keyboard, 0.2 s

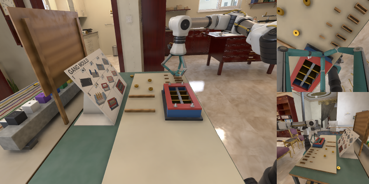R 198 330 761, -5 100 1, 100 5 -8, 9, tips 0 -9 167, 10 6 168, -10 6 168. Base. Camera 417, -3 47 88, 100 6 0

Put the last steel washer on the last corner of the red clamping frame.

> d16 f3 s25 x9
